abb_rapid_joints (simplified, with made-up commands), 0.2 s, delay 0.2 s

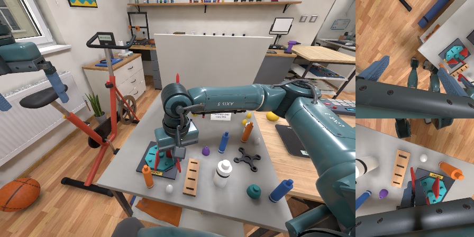R joints 87 36 -84 121 -90 95 -96, 361 -102 131, 0 -1 -100, 0 100 -1, 4. L joints 120 39 -97 83 -68 104 -135, 487 218 324, 0 0 -100, 0 -100 0, 110. Torso joints 331. Base. Camera 112 -26 492, 75 -24 -62, -30 -95 0
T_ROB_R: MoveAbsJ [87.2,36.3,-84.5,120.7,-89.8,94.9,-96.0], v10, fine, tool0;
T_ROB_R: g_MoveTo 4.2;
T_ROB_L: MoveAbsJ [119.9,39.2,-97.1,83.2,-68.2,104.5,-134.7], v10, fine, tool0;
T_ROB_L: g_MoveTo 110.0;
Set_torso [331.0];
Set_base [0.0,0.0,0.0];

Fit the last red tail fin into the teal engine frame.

T_ROB_R: MoveAbsJ [88.0,31.4,-83.8,112.0,-89.9,95.8,-68.5], v200, fine, tool0;
T_ROB_R: g_MoveTo 0.2;
T_ROB_L: MoveAbsJ [119.8,39.3,-97.1,83.3,-68.2,104.4,-134.6], v10, fine, tool0;
Set_base [0.0,0.1,0.0];
